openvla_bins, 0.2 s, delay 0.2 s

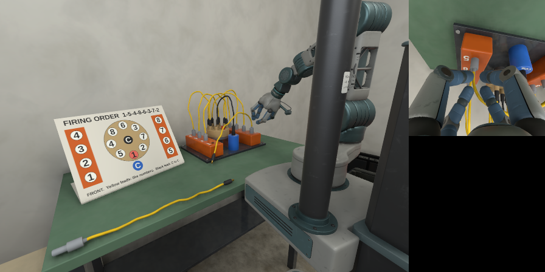R 286 -91 971, -33 64 70, -94 -30 -17, 23, tips 0 -21 157, 20 0 157, 0 21 158, -21 0 157. Base. Camera 355, -5 -96 -27

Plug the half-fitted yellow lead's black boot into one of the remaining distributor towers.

98 139 96 102 155 152 36 128 128 128 128 128 128 128 128 128 128 128 128 128 128 128
